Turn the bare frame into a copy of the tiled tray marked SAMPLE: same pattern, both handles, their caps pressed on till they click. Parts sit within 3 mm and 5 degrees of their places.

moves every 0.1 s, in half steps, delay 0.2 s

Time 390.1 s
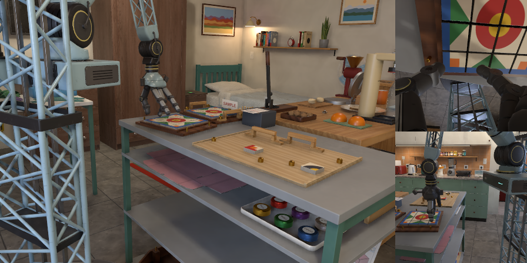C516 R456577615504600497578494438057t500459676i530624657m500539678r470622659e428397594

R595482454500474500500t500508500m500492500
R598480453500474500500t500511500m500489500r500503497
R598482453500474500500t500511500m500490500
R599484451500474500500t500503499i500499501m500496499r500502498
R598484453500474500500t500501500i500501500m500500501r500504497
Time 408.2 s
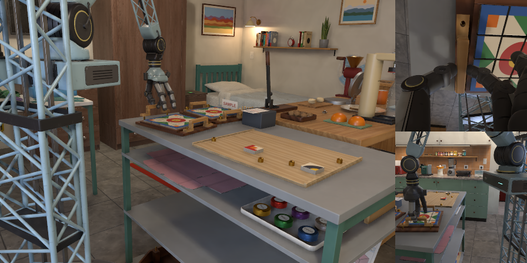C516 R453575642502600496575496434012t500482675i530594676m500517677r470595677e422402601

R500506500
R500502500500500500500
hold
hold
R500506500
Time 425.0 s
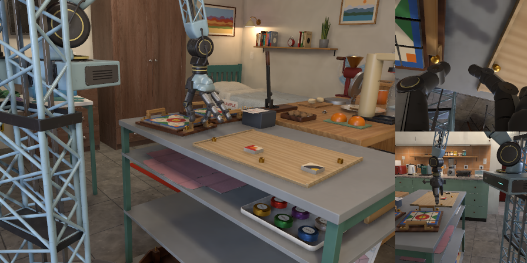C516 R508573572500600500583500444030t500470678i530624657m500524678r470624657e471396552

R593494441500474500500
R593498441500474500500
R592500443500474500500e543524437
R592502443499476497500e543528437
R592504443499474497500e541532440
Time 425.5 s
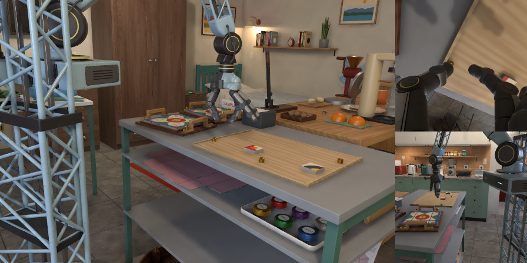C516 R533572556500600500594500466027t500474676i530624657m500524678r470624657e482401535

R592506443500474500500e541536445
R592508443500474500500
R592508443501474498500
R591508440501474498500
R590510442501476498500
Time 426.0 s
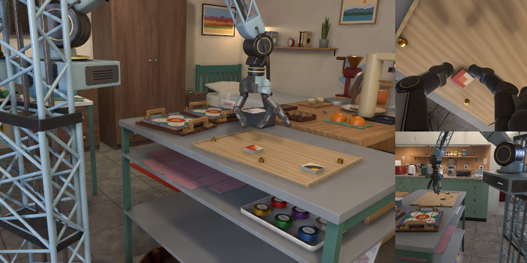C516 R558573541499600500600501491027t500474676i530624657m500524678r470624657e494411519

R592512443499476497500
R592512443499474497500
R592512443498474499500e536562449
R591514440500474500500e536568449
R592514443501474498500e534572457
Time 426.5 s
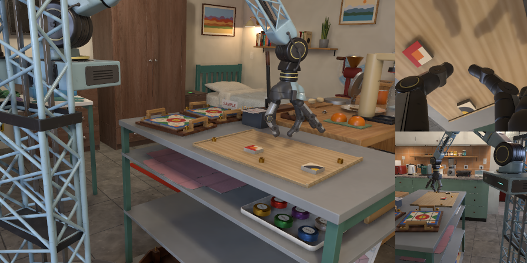C516 R583576525500600500599500516027t500474676i530624657m500524678r470624657e504426506

R591514445499474497500e533576463
R591514445499474497500
R586514446499476497500
R577514450499478497500
R557510465499484497500
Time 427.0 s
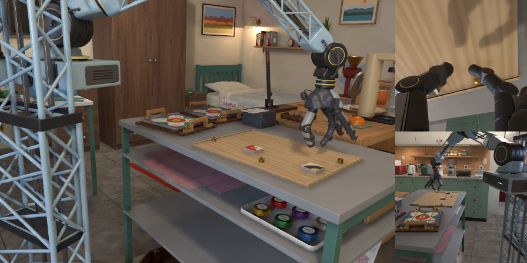C516 R608580509499600500592501539027t500474676i530624657m500524678r470624657e513449496

R536508479499490497500
R517506489
hold
R500500500
R499498502500500500500
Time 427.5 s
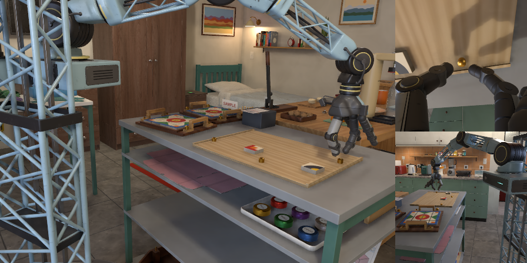C516 R620582502500600500587500549027t500474676i530624657m500524678r470624657e516459495

hold
hold
R502512501
R504524502
R501532503
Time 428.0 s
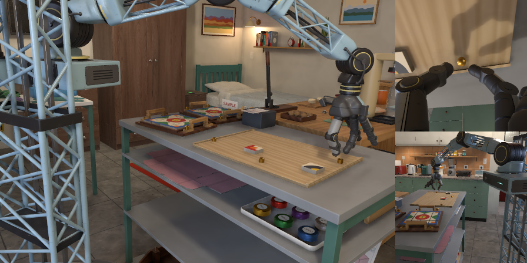C516 R620582502500600500587500549027t500474676i530624657m500524678r470624657e517460495

R500528500
R500518500
R500510500
hold
Rt500501500m500498500
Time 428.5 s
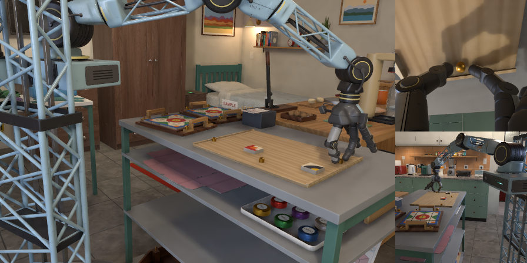C516 R620589502500600500587500549027t500474676i530624657m500524678r470624657e518465495

Rt500504500m500495500
hold
Rt500504500m500495500
Rt500504500m500495500
Rt500504500m500495500
Rt500504500m500495500
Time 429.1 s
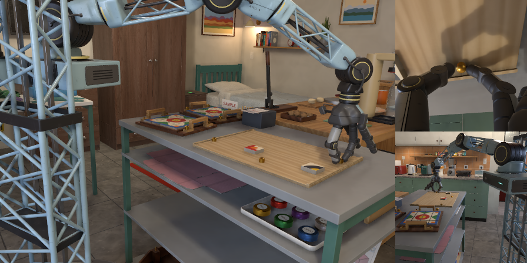C516 R620589502500600500587500549018t500477675i530624657m500519678r470624657e518465495

Rt500501500m500498499
Rt500503499i500496503m500494497r500498502
Rt500504498i500493506m500493496r500493506
Rt500505498i500492506m500492497r500492507
Ri500492506r500491507
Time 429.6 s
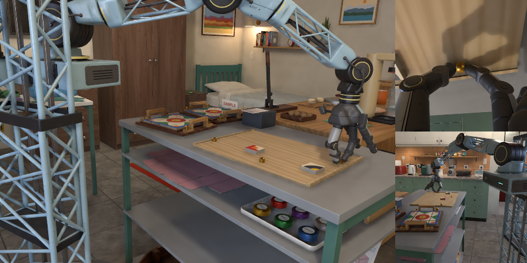C516 R620589502500600500587500549014t500479676i530621659m500516677r470623659e518465495

Ri500492506r500493505
Ri500493505r500495504
Ri500493505r500494504
Rt500504499i500492505r500494504
R499498502i500492505r500497502
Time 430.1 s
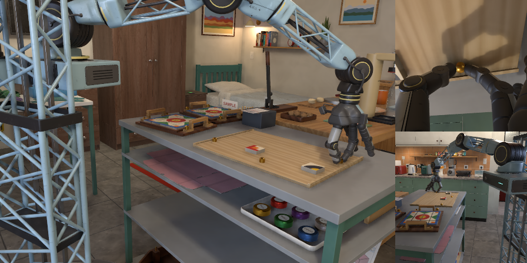C516 R620589502500600500587500549013t500479675i530610668m500516678r470612667e518465495

R496492503i500492504r500497502
R486484513500504500500
R472478526500510500500
R456476549501516498500
R440478565500520500500
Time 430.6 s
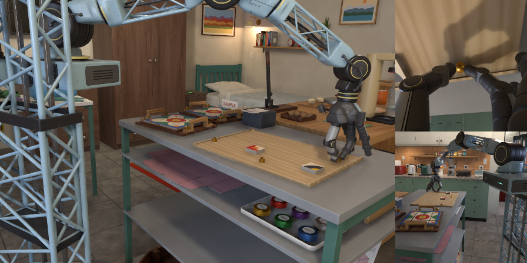C516 R617586505500600500589500546013t500479676i530600673m500515677r470607671e517459496

R428478575500522500500e478422529
R424478582502524501500e474424536
R422478581502526501500e474428548
R421480583501526503500e473434554
R421482583499526502500e473440554
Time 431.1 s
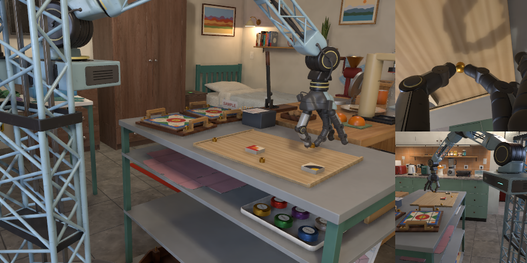C516 R599581525501600500597499526013t500479676i530600673m500515677r470606671e510437506

R422482581499526502500e471444555
R422482581501526503500e469448558
R421484583502526501500e468452560
R421486583502526501500
R422486581501526503500
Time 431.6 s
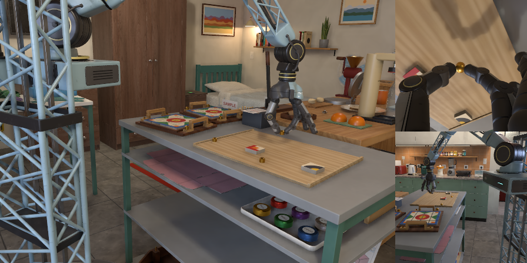C516 R577576547501600500600499501013t500479676i530600673m500515677r470606671e501422522

R424486582499526502500
R423486584499526502500
R421488583502526501500
R422490581502526501500
R422494581499526502500t500505498m500494498e461476561
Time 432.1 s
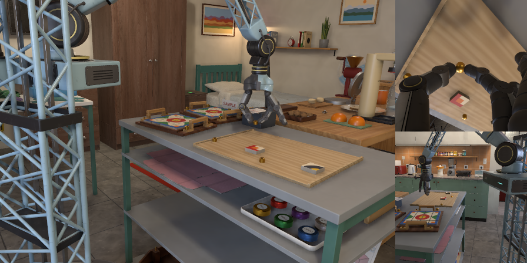C516 R556572570501600500597499476013t500479676i530600673m500515677r470606671e491411540

R423494584499526502500
R422498581501526503500
R422500581502526501500
R422504581500524500500
R422510581499524502500
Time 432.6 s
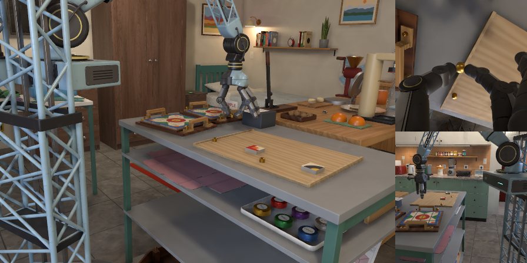C516 R536571592500600500588500452013t500479675i530600673m500516678r470606671e479406557

R428516575500522500500
R439522563500520500500
R456524547502514501500
R474526527502508501500
R490520510500504500500
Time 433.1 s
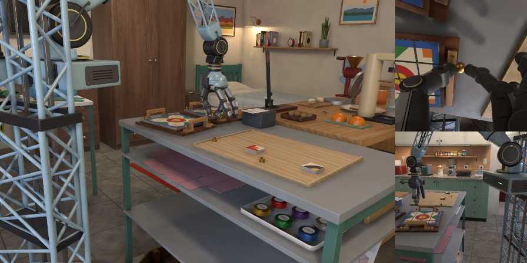C516 R518576610500600500577500436013t500479675i530600673m500516678r470606671e470407574

R496508503
hold
hold
R501512498
R498522499
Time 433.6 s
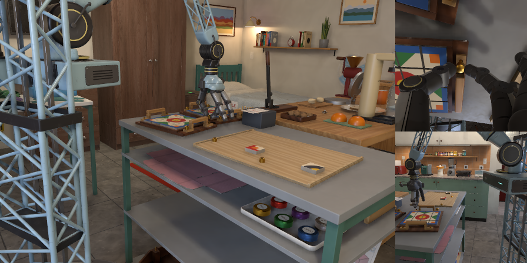C516 R517579611500600500576500435013t500479675i530600673m500516678r470606671e470408577

R498520499
R500512500
R500506500
R500504500
R500502500
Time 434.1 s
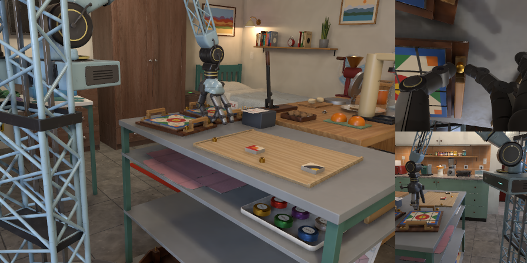C516 R517583611500600500576500435013t500479675i530600673m500516678r470606671e472411578

hold
hold
R500502500
Rt500504499m500496499
R500502500t500501500m500498500
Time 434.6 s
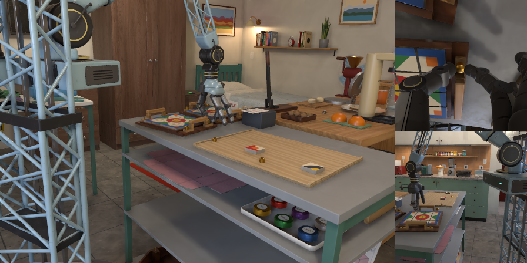C516 R517583611500600500576500435013t500479675i530600673m500516678r470606671e472412578

Rt500499500m500501500
hold
Rt500499500
Rt500499500m500501500
Rt500497500m500502500
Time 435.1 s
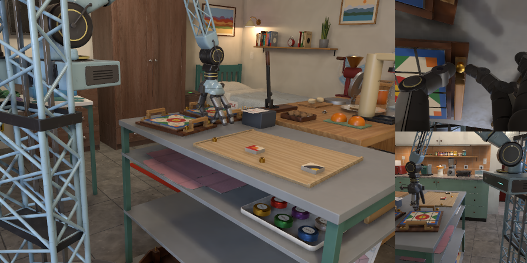C516 R517584611500600500576500435016t500478676i530600673m500517678r470606671e472412578

hold
Rt500498500i500508496m500504500r500506496
Rt500501500i500516491r500511492
R500498500t500501500i500518489r500514489
R501490498i500515489
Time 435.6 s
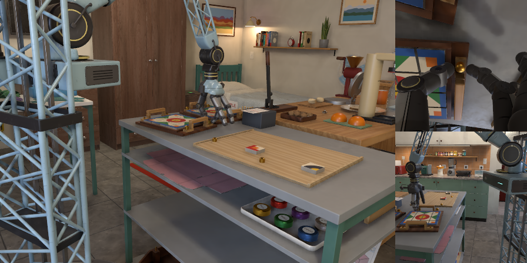C516 R517584611500600500576500435022t500475676i530607670m500520678r470611668e472412578

R503480495i500510492r500508493
R510476490t500499500r500506495
R517480486i500504497e504490480
R519492485i500502498e512498482
R518502487e513504489
